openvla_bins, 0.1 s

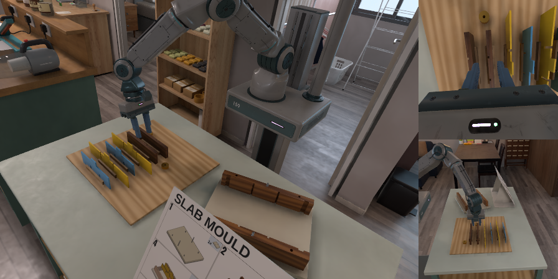R -234 -27 931, 12 90 42, -67 39 -63, 34. Base. Camera 1454, 9 -80 -59

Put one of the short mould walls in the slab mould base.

126 131 132 129 128 128 78 128 128 128
